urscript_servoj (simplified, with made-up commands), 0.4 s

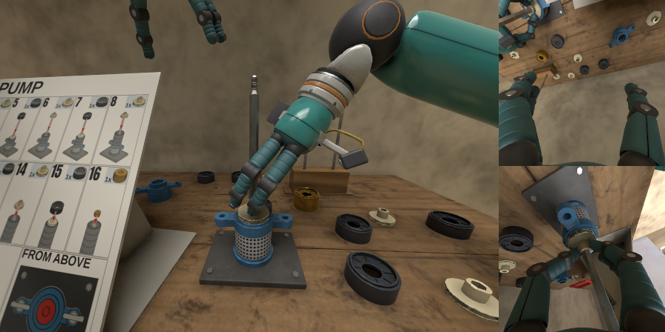R joints 79 48 -44 123 81 -79 -76, 403 9 101, -5 53 -84, -92 30 25, 17, tips 0 -9 143, 12 17 147, -12 33 147. L joints 120 71 -50 115 97 -98 -38, 497 137 333, 35 -15 -93, 38 93 -1, 126, tips 0 75 145, 12 -74 147, -12 -74 147. Torso joints 347. Base. Head 3 17. Camera 184 5 214, 96 5 -29, 5 -100 0
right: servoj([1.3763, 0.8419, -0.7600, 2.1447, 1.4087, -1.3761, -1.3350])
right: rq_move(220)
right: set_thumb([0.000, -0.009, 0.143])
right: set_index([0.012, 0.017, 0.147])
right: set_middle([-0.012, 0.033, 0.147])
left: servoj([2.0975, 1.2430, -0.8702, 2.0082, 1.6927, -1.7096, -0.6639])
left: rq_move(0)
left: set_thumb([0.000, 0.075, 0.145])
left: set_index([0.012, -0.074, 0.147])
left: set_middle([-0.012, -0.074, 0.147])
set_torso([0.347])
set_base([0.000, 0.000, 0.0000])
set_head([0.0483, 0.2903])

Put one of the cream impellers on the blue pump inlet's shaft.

right: servoj([1.3782, 0.8415, -0.7565, 2.1362, 1.4242, -1.3785, -1.3447])
right: rq_move(206)
right: set_thumb([0.000, -0.014, 0.144])
right: set_index([0.012, 0.021, 0.147])
right: set_middle([-0.012, 0.037, 0.147])
set_head([0.0497, 0.2902])
